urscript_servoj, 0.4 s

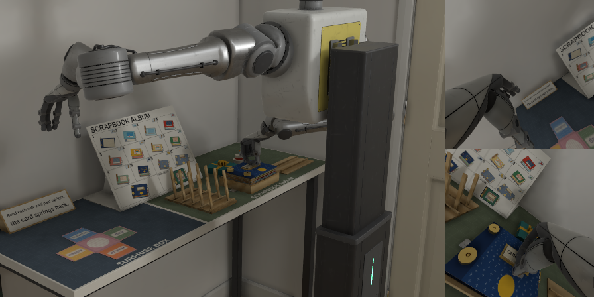R joints -6 47 -35 119 4 -58 52, 460 -317 67, 0 0 -100, 100 1 0, 0, tips 19 45 119, 20 54 121, 7 47 71, -11 44 63. L joints 26 86 -37 126 51 -58 57, 575 420 338, 0 0 -100, -100 0 0, 104, tips 9 10 133, 25 -112 135, 6 -113 135, -11 -113 131. Torso joints 888. Base. Camera -758 1418 766, 59 -76 -29, -79 -62 0
servoj([-0.1008, 0.8201, -0.6150, 2.0840, 0.0783, -1.0183, 0.9121]) # right
rq_move(255) # right
set_thumb([0.019, 0.045, 0.119]) # right
set_index([0.020, 0.054, 0.121]) # right
set_middle([0.007, 0.047, 0.071]) # right
set_ring([-0.011, 0.044, 0.063]) # right
servoj([0.4618, 1.5077, -0.6381, 2.1990, 0.8934, -1.0117, 0.9895]) # left
rq_move(0) # left
set_thumb([0.009, 0.010, 0.133]) # left
set_index([0.025, -0.112, 0.135]) # left
set_middle([0.006, -0.113, 0.135]) # left
set_ring([-0.011, -0.113, 0.131]) # left
set_torso([0.888])
set_base([0.000, 0.000, 0.0000])

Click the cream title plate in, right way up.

servoj([-0.1122, 0.9547, -0.5204, 2.2266, 0.2117, -1.0812, 0.9104]) # right
rq_move(198) # right
set_thumb([0.015, 0.021, 0.122]) # right
set_index([0.017, 0.080, 0.124]) # right
set_middle([0.007, 0.048, 0.075]) # right
set_ring([-0.011, 0.043, 0.069]) # right
servoj([0.4580, 1.5112, -0.6363, 2.2036, 0.8909, -1.0101, 0.9931]) # left
set_base([0.000, 0.000, -0.0004])
